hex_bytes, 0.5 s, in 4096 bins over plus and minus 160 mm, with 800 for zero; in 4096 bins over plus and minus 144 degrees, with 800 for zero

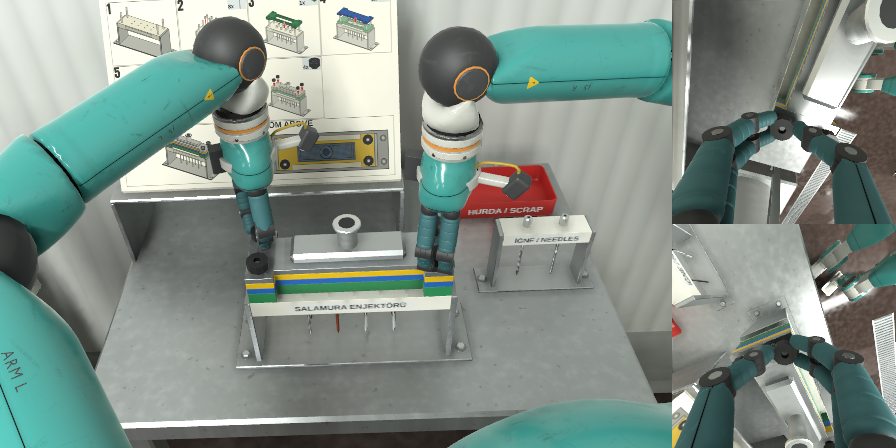R 98 505 512, 0 100 -1, -33 -1 -94, 17, tips 0 -18 145, 12 14 146, -12 17 146. L -119 506 562, 0 100 0, 30 0 -95, 15, tips 0 17 145, 12 -16 146, -12 -16 146. Base. Camera 692, -3 66 75, 100 5 0

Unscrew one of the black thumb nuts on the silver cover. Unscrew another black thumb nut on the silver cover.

7F580A8007FE802484FDC80085D7CD8007B37E18007B47E18087F97FA8017FD47FFEE800800800800800800800800800800800800
